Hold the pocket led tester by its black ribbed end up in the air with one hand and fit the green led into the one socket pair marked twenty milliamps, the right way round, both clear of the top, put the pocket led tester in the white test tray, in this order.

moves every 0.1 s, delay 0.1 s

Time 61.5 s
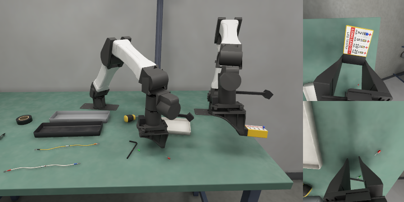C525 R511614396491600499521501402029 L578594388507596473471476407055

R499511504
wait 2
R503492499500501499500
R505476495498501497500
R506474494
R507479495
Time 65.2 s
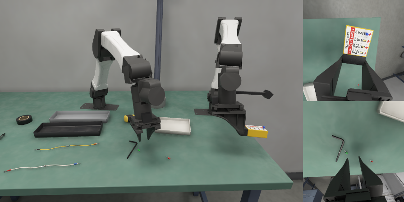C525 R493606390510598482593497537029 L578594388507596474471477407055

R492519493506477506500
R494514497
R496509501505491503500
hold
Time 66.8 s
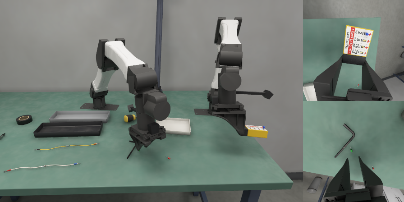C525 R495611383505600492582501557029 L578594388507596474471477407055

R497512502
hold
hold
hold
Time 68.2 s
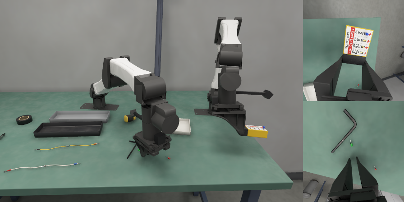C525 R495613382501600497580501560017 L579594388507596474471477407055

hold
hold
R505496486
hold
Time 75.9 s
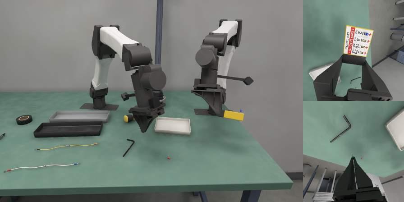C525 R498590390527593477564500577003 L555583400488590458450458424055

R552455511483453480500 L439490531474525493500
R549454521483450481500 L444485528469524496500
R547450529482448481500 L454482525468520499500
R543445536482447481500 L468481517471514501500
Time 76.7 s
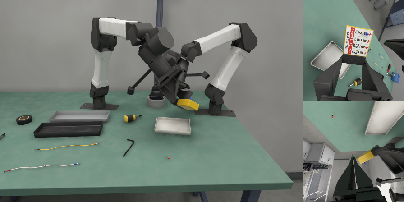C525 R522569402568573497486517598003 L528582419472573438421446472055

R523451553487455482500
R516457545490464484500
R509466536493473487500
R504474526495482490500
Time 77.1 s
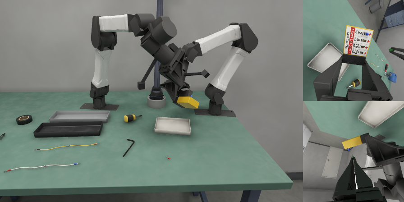C525 R529559414575564517454531583003 L528580419471571436422444473055

hold
R500484512
hold
hold
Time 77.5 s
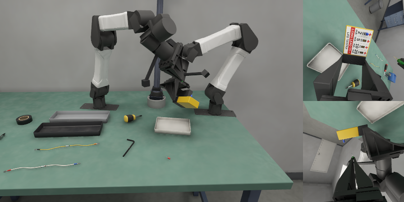C525 R530556417575561523447536577003 L528580419471571435422444473055

hold
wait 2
R507500511504498500500
R514510513508497502500
R518515516510497503500
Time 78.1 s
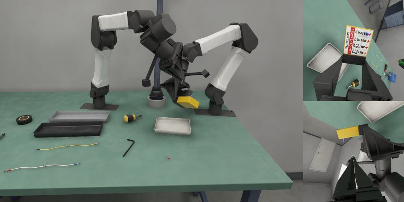C525 R531556418575561524447536576003 L528580419471571435422444473055

R519517516510497503500
R515516514509497503500
R512510512
R508503508505499500500
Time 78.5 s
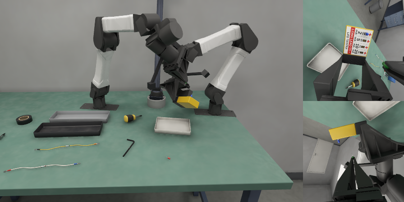C525 R535560422573562530443529577003 L528580419471571435422444473055

R506500506
hold
R505500503
hold
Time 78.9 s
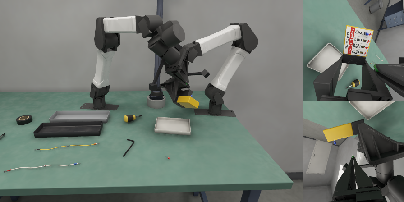C525 R536561423573561531443528578003 L528580419471571435422444473055

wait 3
R506499497
R507499492501500500500
R507499491
R504501494
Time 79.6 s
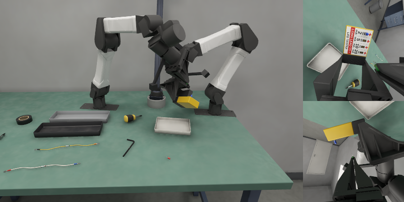C525 R537560421573561531444528578003 L528580419471571435422444473055

hold
hold
hold
hold
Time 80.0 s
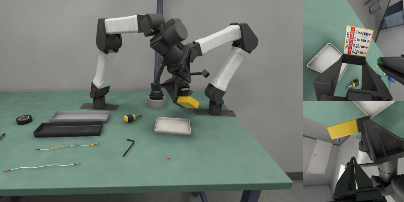C525 R537560421573561531444528578003 L528580419471571435422444473055

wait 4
R491500491499501503500
R479497485497503506500
R460499482493509511500
R442506484488514516500
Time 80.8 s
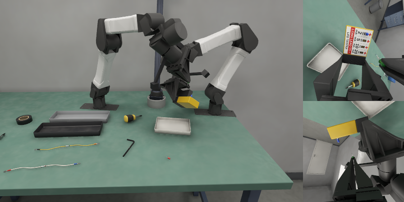C525 R535558419573562529444528578003 L528580419471571435422444473055

R429520490485517522500
R422527496483518524500
R424529495481518524500
R427534492480518523500
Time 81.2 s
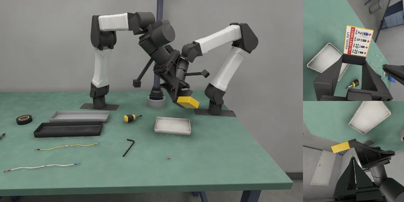C525 R517565419562577515450524583003 L528580419471571435422444473055

R428538492481518523500
R429539493481518522500
R431539494482517521500
R433541495483516521500
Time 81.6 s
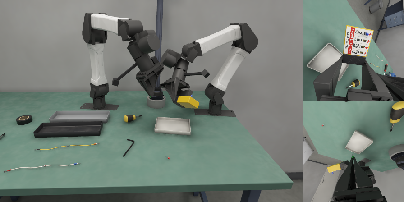C525 R496578421543590497455524586003 L528580419471571435422444473055

R437551496489513523500
R441562498496511526500
R450565500505507527500
R460562503511504525500
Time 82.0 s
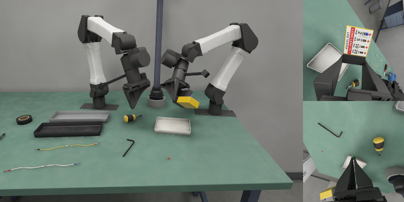C525 R478594424520597488459519589003 L528580419471571435422444473055

R477554503512502518500
R490544502510501511500
R497532500
R500523497
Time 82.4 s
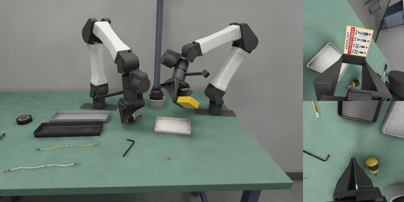C525 R470610426501600501460499592003 L528580419471571435422444473055

R500518497
R499516498
R499514499
R499513500
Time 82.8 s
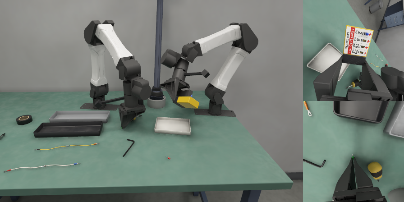C525 R471614425500600502460499592003 L528580419471571435422444473055

hold
hold
R500504500500500500516
R500500500
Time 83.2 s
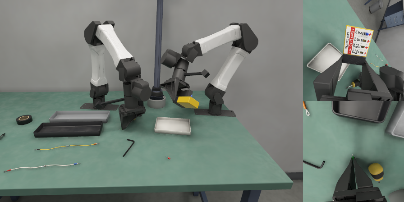C525 R471614425501600501461499592010 L528580419471571435422444473055

R499499501
R497498505
R495495505503500498500
R492492504504500495500
R491491501503500492500
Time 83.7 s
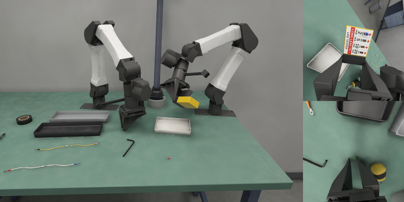C525 R471614424501600500460501592019 L528580419471571435422444473055

R491491497501499490500
R494494498
R498497500501497494500
hold
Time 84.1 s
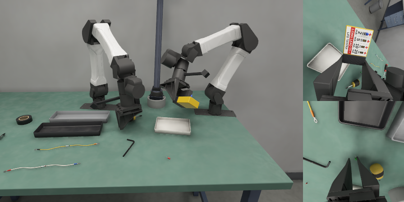C525 R468612423508600501462502592019 L528580419471571435422444473055

hold
hold
R501499501
hold
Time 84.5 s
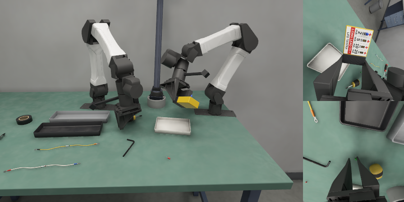C525 R468612423510600502460502592019 L528580419471571435422444473055

hold
R500506499501500499513
R499512497502500500500
R500512495
R501511496502499500500
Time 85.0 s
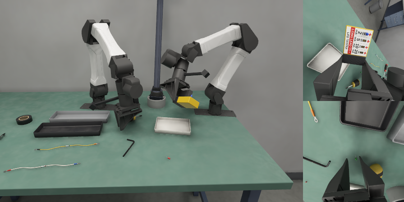C525 R468612422510600502460502592032 L528580419471571435422444473055

R502510497
R503510498
hold
R502510499
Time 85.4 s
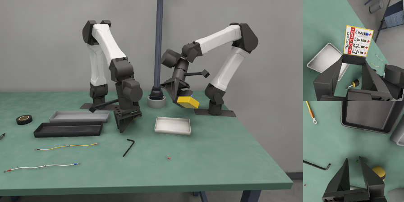C525 R468614422509600503460501592032 L528580419471571435422444474055

hold
hold
R501504499
R500499499500500500500
R500498499
hold
hold
R501498499500500500477
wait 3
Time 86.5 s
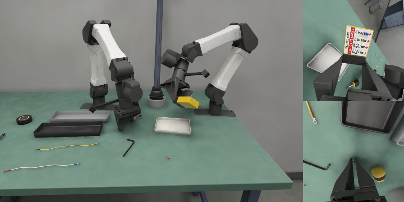C525 R468614422509600503460501592009 L528580419471571435422444474055

hold
hold
hold
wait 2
R502492496499500499508
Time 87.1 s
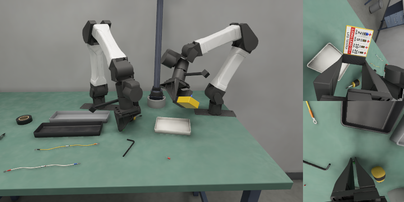C525 R468614422509600503460501592009 L528580419471571435422444474055

R504487494497500500500
R508489496496501507500
R512495499494501516500
R511500502494502520500
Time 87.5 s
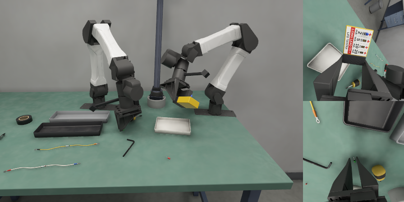C525 R470612421506600500459503591017 L528580419471571435422444474055

R507506504495503521500
R497505503
R493500500496505511500
hold
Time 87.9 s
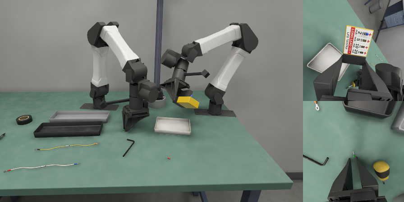C525 R473614423491600497459499591017 L528581419471571435422444474055

hold
hold
R499499497
hold
